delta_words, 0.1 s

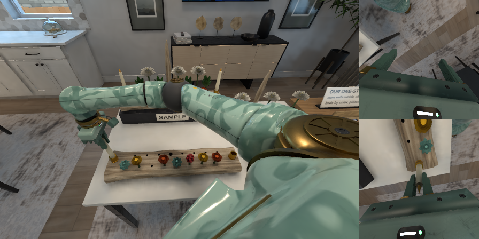R -294 449 325, 0 100 0, 6 0 -100, 16. L -500 296 -168, 0 100 0, -73 0 -68, 110. Base. Head -43 44. Camera 605, 0 70 72, 100 0 0

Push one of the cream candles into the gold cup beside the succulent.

R right 0 close 4 L right 0 B500500500 E500500
